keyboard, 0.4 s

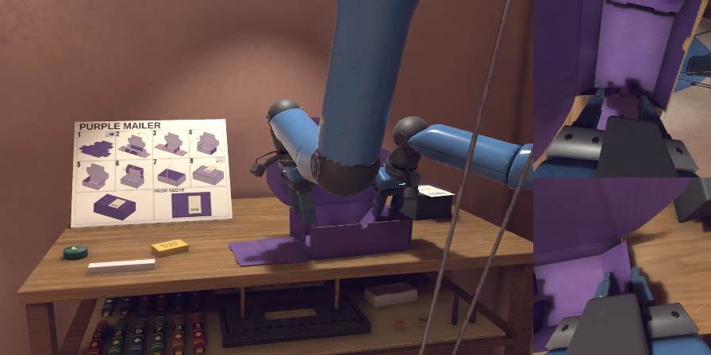R 285 312 1075, -9 89 46, 97 -3 25, 35. L 84 296 1009, 20 97 10, 25 5 -97, 61. Base. Camera 380, 0 21 98, 100 0 0

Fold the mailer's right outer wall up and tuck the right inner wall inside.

R> r2 x16 L> a1 f1 s1 B 1 0 0.0
